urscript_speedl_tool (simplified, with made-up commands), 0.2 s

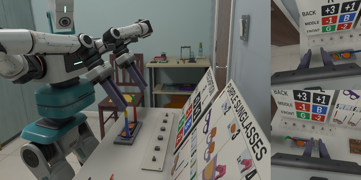R -60 291 763, 50 86 -12, -24 1 -97, 23. L 20 285 977, 49 86 -12, -23 0 -97, 40. Base. Camera 438, -2 29 96, 100 6 0

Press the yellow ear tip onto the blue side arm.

right: speedl(in_tool([0.000, 0.047, -0.166, -0.03, 0.03, -0.02]), a=5)
right: rq_move(210)
left: speedl(in_tool([0.000, 0.000, 0.000, 0.00, 0.00, 0.00]), a=5)
left: rq_move(176)
set_base([0.000, 0.000, 0.00])
